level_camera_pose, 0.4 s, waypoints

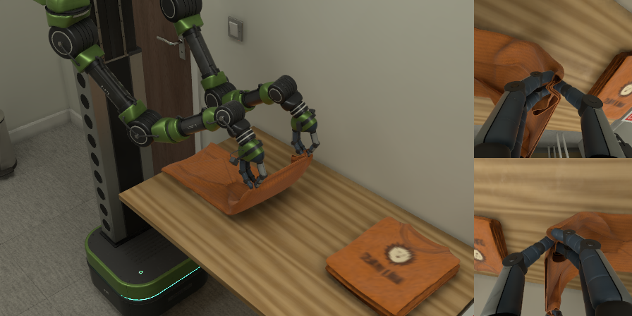R 54 1110 1434, 11 99 -10, -75 15 65, 0, tips 0 -7 146, 12 6 147, -12 6 147. L 234 1110 1605, 12 99 -8, 84 -15 -53, 0, tips 0 7 146, 12 -6 147, -12 -6 147. Base. Camera 2109, 0 58 82, 100 0 0
R514777609511599490425515565000t500500500i500500500m500500500 L558777651512599492584485447000t500500500i500500500m500500500 B500500500

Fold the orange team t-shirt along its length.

R515779608511599490425515565000t500530481i500476487m500476487 L559779650512599492584486447000t500471482i500523487m500523487
